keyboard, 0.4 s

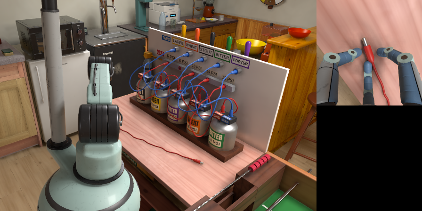R -314 831 1433, -5 95 30, 94 15 -30, 29, tips 0 -26 147, 23 13 147, -14 4 142. Base. Camera 844, 1 47 88, 100 -3 0

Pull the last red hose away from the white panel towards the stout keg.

> r2 z18 index -1 0 0 middle -7 8 2
